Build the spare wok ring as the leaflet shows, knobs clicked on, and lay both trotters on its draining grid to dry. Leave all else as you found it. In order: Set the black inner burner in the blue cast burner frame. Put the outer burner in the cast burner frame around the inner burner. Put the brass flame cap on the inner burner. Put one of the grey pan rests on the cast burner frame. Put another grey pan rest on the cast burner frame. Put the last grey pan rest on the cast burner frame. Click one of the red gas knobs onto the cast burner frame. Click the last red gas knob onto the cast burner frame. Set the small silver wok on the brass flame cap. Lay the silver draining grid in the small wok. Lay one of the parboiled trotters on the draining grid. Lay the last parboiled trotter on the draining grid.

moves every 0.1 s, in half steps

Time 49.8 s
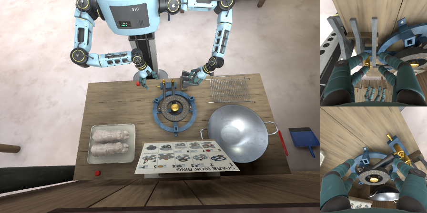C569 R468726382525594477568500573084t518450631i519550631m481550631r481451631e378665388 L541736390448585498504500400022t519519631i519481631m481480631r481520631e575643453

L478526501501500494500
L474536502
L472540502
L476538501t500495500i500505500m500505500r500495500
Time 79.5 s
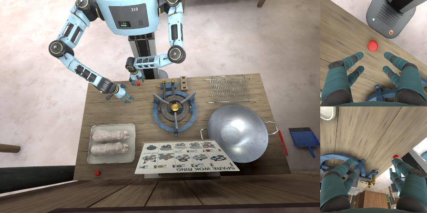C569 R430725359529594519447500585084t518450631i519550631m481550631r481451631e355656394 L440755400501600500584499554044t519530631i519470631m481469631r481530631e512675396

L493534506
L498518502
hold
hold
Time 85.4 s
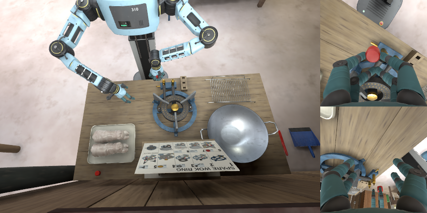C569 R430725359529594519447500585084t518450631i519550631m481550631r481451631e355656393 L482732394499600499585501553023t519518629i519478631m481500628r481509629e552656407

L592494490
L564522494
L536534496
L518534498
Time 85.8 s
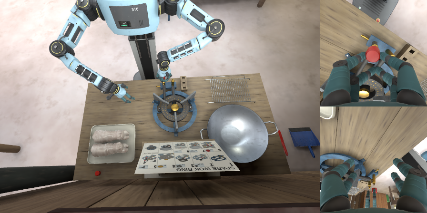C569 R431725359529594519447500585084t518450631i519550631m481550631r481451631e355656393 L492735393499600500585501553023t519518629i519478631m481500628r481509629e561653416

L506522501
Lt499463476i500554448
hold
hold
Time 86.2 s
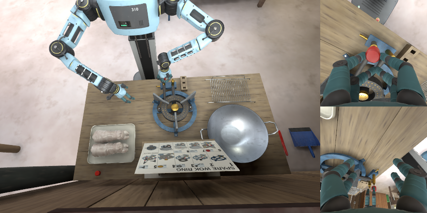C569 R430725359529594519447500585084t518450631i519550631m481550631r481451631e355656393 L493737393500600500585500553023t518518629i519478631m481500628r481509629e560654416

hold
hold
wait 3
L496498501
hold
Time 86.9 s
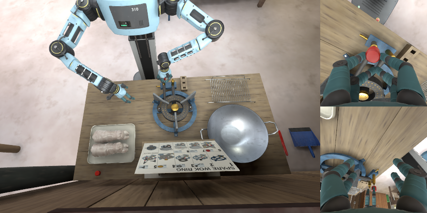C569 R431725359529594519447500585084t518450631i519550631m481550631r481451631e355656393 L493737392500600500585500553023t518518629i519478631m481500628r481509629e560654416

hold
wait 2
L501502504
L501504504499500504500
L503508503499500506500
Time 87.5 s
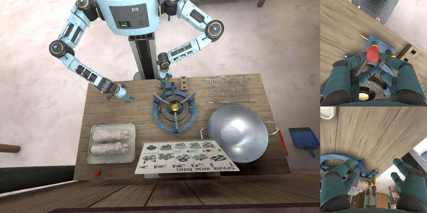C569 R430725359529594519447500585084t518450631i519550631m481550631r481451631e355656393 L493737392499600500585501553023t518518629i519478631m481500628r481509629e560654416

L503510503498500509500
L503512505
L503514503499500506500
L501516504
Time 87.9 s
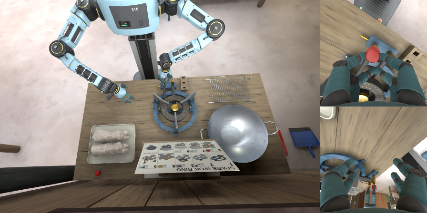C569 R431725359529594519447500585084t518450631i519550631m481550631r481451631e355656393 L493739393495600499585504553023t518518629i519478631m481500628r481509629e562655418

L500518502t501463477i500554447
L500518502
L500514502
L498508502
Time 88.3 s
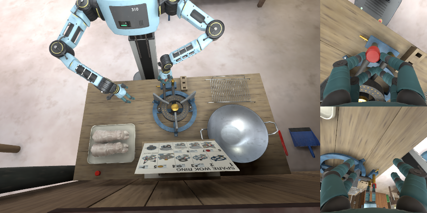C569 R430725359529594519447500585084t518450631i519550631m481550631r481451631e355656393 L493742393494600499585505553023t518518629i519478631m481500628r481509629e562656418

L498504502
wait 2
L498506502
L498510502
L498518502
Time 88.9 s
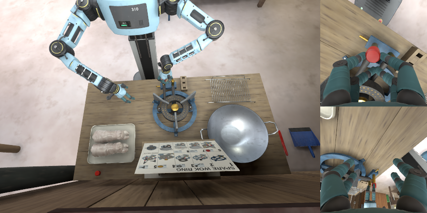C569 R431725359529594518447500585084t518450631i519550631m481550631r481451631e355656393 L493743393494600499585506553023t519518629i519479631m481500628r481509629e562656418

L498524502
L498528502t500461474i500554450
L500530502
hold
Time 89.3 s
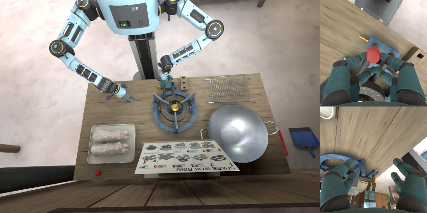C569 R431725359529594518447500585084t518450631i519550631m481550631r481451631e355656393 L493744393493600500585506553023t518519628i519479630m481500628r481509629e561656418

hold
hold
R500500500 L500500500500500500500
hold
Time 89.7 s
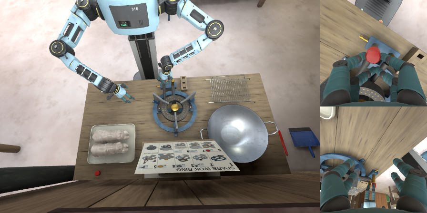C569 R430726359529594519447500585084t518450631i519550631m481550631r481451631e355657393 L493744393493600501585506553023t518519628i519479631m481500628r481509629e561657418

hold
hold
hold
L498500500
L498498500
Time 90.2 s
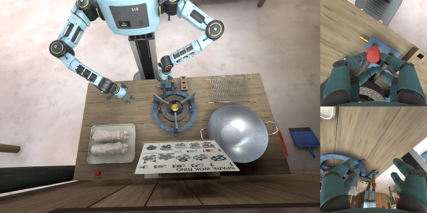C569 R430725359529594518447500585084t518450631i519550631m481550631r481451631e355656393 L493743393493600501585506553023t518519628i519479631m481500628r481509629e561656418

hold
hold
L500498500
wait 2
Lt500469483i500547467m500535465r500461467
Lt500488496i500519493m500514491r500484492
Lt500501500i500499500m500499500r500501500
Lt500503500i500497500m500497500r500503500
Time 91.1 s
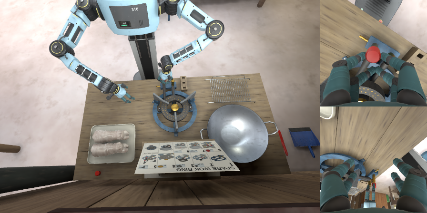C569 R431725359529594518447500585084t518450631i519550631m481550631r481451631e355656393 L493743393493600500585506553028t518521629i519477631m481498628r481511629e562656418

Lt500505500i500496500m500496500r500505500
Lt500511501i500491500m500478502r500514501
Lt500512502i500493500m500476503r500515502
Lt500505502i500498500m500480502
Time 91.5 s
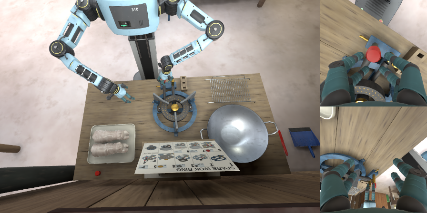C569 R431726359529594519447500585084t518450631i519550631m481550631r481451631e355656393 L493743392493600500585506553046t518532630i519470631m481479631r481523630e562656418

Lt500498501m500489501r500507501
Li500501500
R497500503t500505500i500494500m500494500r500505500 L498496502m500497500
R486498503500504500500t500512500i500488500m500488500r500511500 L498486502
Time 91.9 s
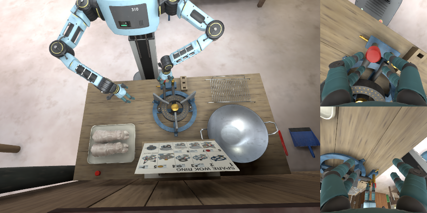C569 R430726359529594519447500585078t518453631i519548631m481547631r481453631e355656393 L493743392493600500585506553042t518529631i519471631m481472631r481528631e562656418

R471496507500510500500i500488500r500511500 L498474502500498500500t500506500i500494500m500493500r500507500
R441494513500524500500t500511500i500488500m500489500r500511500 L501458504500490498500t500518500i500482500m500482500r500519500
R410492520500536498500t500506500i500489500m500490500r500511500 L501448506498478498500t500520500i500480500m500480500r500521500
R377488529500554498500t500512498i500482497m500482497r500518497 L507444505497454497500
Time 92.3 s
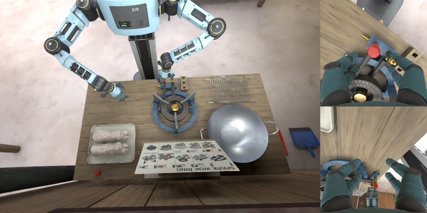C569 R421725360531594514459500591051t518466631i519533631m481534631r481466631e347656398 L494736393494600499581506559075t518547631i519455632m481455632r481545631e563654420

R352486535500570498500t500504500i500496500m500496500r500504500 L512446506495432495500
R336484539502584498500t500515497i500479495m500479495r500521495e385462636 L518452508496412493500
R331484540502594498500t500499501i500504501m500503501r500496501e399458652 L523458509494404493500
R330484538502600498500e418452656 L527462510496398493500
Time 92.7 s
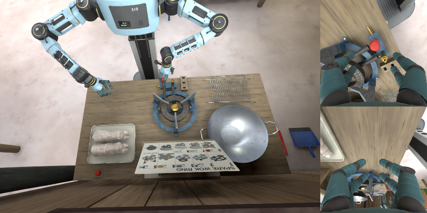C569 R394722365536593498505501600032t518474630i519523630m481523630r481477630e328650419 L497729393499600494545506589083t518550631i519450631m481451631r481550631e565652423

R335484539502602498500m500510502 L529466510498398492500
R342484537502602498500 L528468508500396492500
R346484536500602498500r500498500 L528470508500396492500
R350486534500604500500 L528472508502396489500
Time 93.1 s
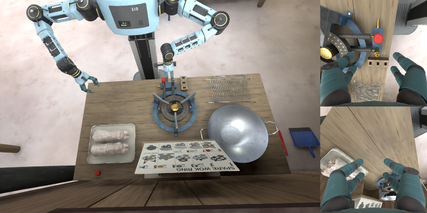C569 R368720371530593478559500581044t518470631i519530631m481530631r481470631e320643444 L501723395506600496488505599083t518550631i519450631m481451631r481550631e567651425

R352486535500604500500 L528474508502396491500
R356486534500604500500 L528474508504398491500e505488503
R356484532498604500500 L530474506505398493500
R356484532498604500500 L530476506507396494500
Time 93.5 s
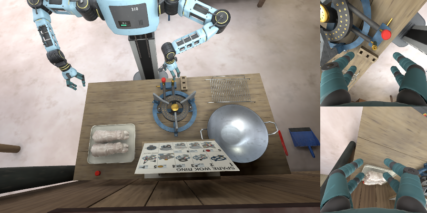C569 R344718375513593465594500534044t518470631i519530631m481530631r481469631e320637462 L506719396511599503436504577083t518550631i519450631m481451631r481550631e568650427

R356484532498604500500e514484562 L530476506507396494500
R354484533498604500500e513492548 L528476508509396496500
R349484532498604500500e510496535 L530478508510398498500
R345484532497604503500e507498521 L530478508510398500500
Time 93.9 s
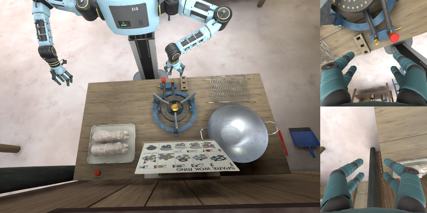C569 R319715380492592462597499477044t518470631i519530631m481530631r481469631e322635471 L511715397507599514404503529083t518550631i519450631m481451631r481550631e569648430

R339484534498604502500e502504510 L532478507510398500500
R338484534499602504500 L532478507509396502500
R335484533498596502500 L533478509509396502500
R345484530499586504500 L533478511509396504500
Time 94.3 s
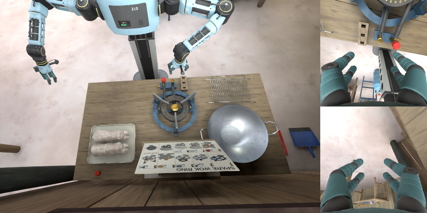C569 R292713385472592472570499428044t518470631i519530631m481530631r481469631e322635471 L515712398496598520404502471083t518550631i519450631m481451631r481550631e572645438

R359484527498574502500 L535476511508398507500
R380486525500558502500 L537476510508398507500
R404488519500544502500 L537474510506398509500
R431492513500530502500 L539474512506398509500
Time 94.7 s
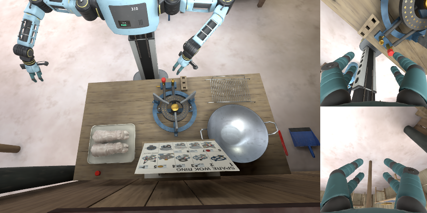C569 R272711389464592482543499410044t518470631i519530631m481530631r481469631e321636466 L521708399480597517436500423083t518550631i519450631m481451631r481550631e575642450

R455494508500518502500 L540474514504398509500
R477496505500510502500 L542474515502400510500e494484604
L545472517500404510500e485484606
R498498502 L551468517500416510500
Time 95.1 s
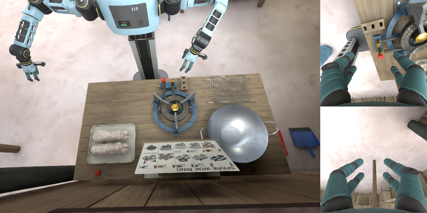C569 R268711390463592485537500407044t518470631i519530631m481530631r481469631e320637464 L527703401469595503487499401083t518550631i519450631m481451631r481550631e574639467

L560462519500430508500
L577452522499456506500
L589444523500478502500
L591446523
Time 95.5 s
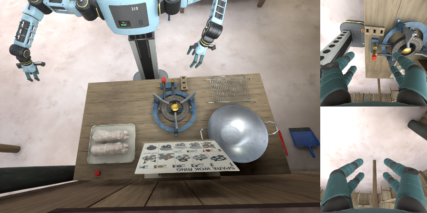C569 R268711390463591485537500407044t518470631i519530631m481530631r481469631e320637464 L540695404466594495512499401083t518550631i519450631m481451631r481550631e570636481

L580452521500498500500
L561464515e490502521
L541476511e494506512
hold
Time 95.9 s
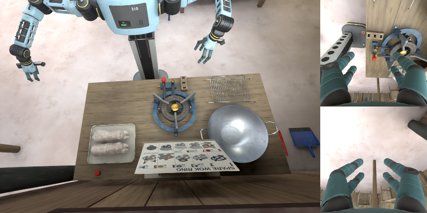C569 R268711390463591485537500407044t518470631i519530631m481530631r481469631e320637464 L549690407466594494513498401083t518550631i519450631m481451631r481550631e567636486

L511494504
hold
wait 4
L502502502
hold
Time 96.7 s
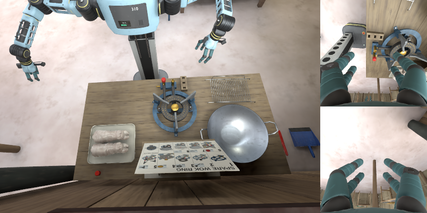C569 R268711390463591485537500407044t518470631i519530631m481530631r481469631e320637464 L550689407466594494512499401083t518550631i519450631m481451631r481550631e567636486

hold
hold
B500500501
B502499507
B506496517
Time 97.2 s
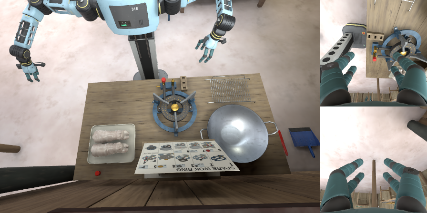C569 R269710387463591484539500408044t518470631i519530631m481530631r481469631e320637463 L551689408466594494514498401083t518550631i519450631m481451631r481550631e567636487

B510493530
B515490543
B518488554
B521486562
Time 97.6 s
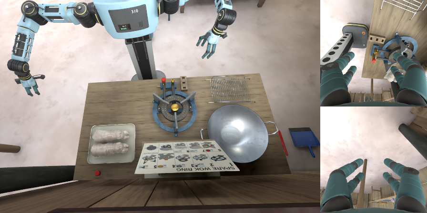C569 R278711357465591479551500414044t518470631i519530631m481530631r481469631e319637442 L554689416468594489527499404083t518550631i519450631m481451631r481550631e561636495

B524484569
B526483574
B527483577
B527483577
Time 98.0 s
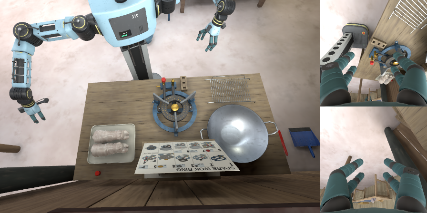C569 R301711311471592472569500427044t518470631i519530631m481530631r481469631e322637404 L557689429471594483548499412083t518550631i519450631m481451631r481550631e547636508

B526484576
B524485572
B522486566
B520487558
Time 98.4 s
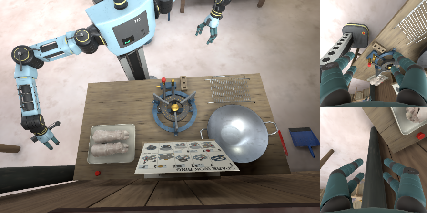C569 R332711273477592467582500443044t518470631i519530631m481530631r481469631e333637368 L558689442475594477565499424083t518550631i519450631m481451631r481550631e531636518

B517489549
L500500502 B513491538
B508494525
B504497512
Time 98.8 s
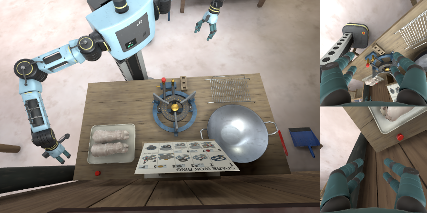C569 R349711257480592465587500452044t518470631i519530631m481530631r481469631e343637349 L558690448477594475572499431083t518550631i519450631m481451631r481550631e521636521

hold
hold
hold
hold
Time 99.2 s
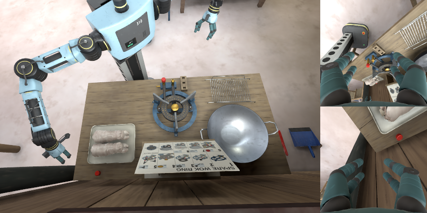C569 R349710258480591465588500452044t518470631i519530631m481530631r481469631e343637348 L558689449477594474572499431083t518550631i519450631m481451631r481550631e521636521

hold
R500502500 L500502500
R500508502e500508500 L500508502e500508500
R498520502e500522500 L500522502e500522500
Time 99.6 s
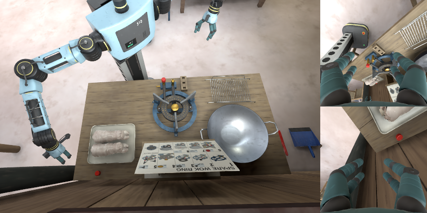C569 R349711258480591465588500452044t518470631i519530631m481530631r481469631e343637348 L558690449477594475572499431083t518550631i519450631m481451631r481550631e521636521

R500536502e500540500 L500538502e500540500
R500552500e500552500 L500552500e500554500
R500566500e502560498 L500566500e500558500
R500570502e502562498 L500570502e500560500
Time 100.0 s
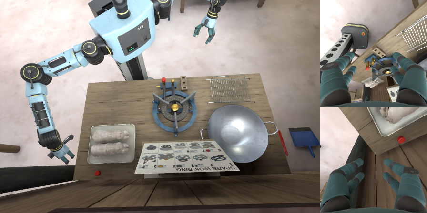C569 R349720258480591465588500452044t518470631i519530631m481530631r481469631e344644348 L558699449477594475572499431083t518550631i519450631m481451631r481550631e521644521

R500568502e502562498 L498570502e500560500
R500562502e500560500 L498564502e500560500
R500554502e500556500 L498556502e500556500
R500552502e500552500 L500552502e500552500
